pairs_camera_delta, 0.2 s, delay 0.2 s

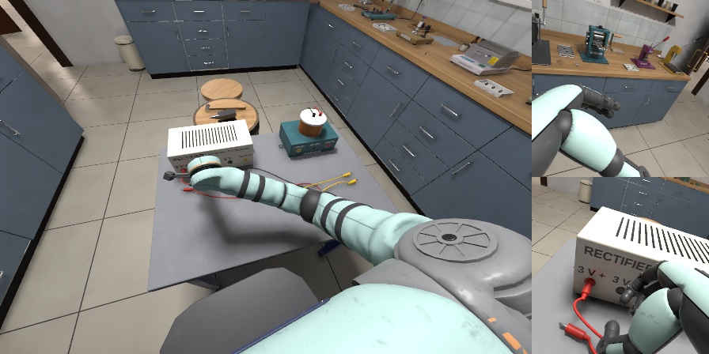R -244 0 593, -52 51 69, -3 -81 58, 14, tips 14 21 91, 14 58 92, 5 36 62. L -499 -124 107, -13 -43 89, 98 -19 6, 81, tips 13 10 103, 18 -89 104, 3 -89 105. Base. Head -23 47. Camera 586, 5 -58 -81

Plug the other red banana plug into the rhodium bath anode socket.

R: position x=-4 y=+1 z=-1 rotation rx=+0.2 ry=+0.3 rz=-0.1 grip=+1 thumb thumb_x=+0 thumb_y=-1 thumb_z=+0 middle middle_x=+0 middle_y=+0 middle_z=-1 | L: position x=-6 y=+3 z=+0 rotation rx=+0.2 ry=+0.2 rz=-0.1 | base forward=+0 left=+1 turn_left=+0.0 | head pan=+0.0 tilt=-0.2
